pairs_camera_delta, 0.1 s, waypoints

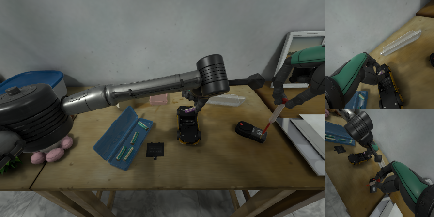R 261 -18 302, 4 74 68, -46 -59 67, 3, tips 15 38 124, 24 55 125, 7 57 125, -10 43 56, -22 42 51. L 115 -7 485, 2 67 74, -2 74 -67, 1, tips 15 -36 125, 16 -60 125, 7 -45 64, -10 -42 57, -22 -41 52. Base. Head 5 25. Camera 419, -2 -75 -67

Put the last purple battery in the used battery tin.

R: position x=+0 y=+0 z=+0 grip=-3 thumb thumb_x=+2 thumb_y=+11 thumb_z=-4 index index_x=-2 index_y=-6 index_z=-2 middle middle_x=+0 middle_y=-5 middle_z=-2 ring ring_x=+0 ring_y=+0 ring_z=+0 little little_x=+1 little_y=-1 little_z=+1 | L: position x=-40 y=-21 z=-5 rotation rx=+0.2 ry=+0.1 rz=+0.1 grip=-1 thumb thumb_x=+1 thumb_y=-7 thumb_z=-2 index index_x=+1 index_y=+5 index_z=-1 middle middle_x=+0 middle_y=+0 middle_z=+0 ring ring_x=+0 ring_y=+0 ring_z=+0 little little_x=+1 little_y=+1 little_z=+0 | base forward=+0 left=+0 turn_left=+0.0 | head pan=-0.2 tilt=+0.0
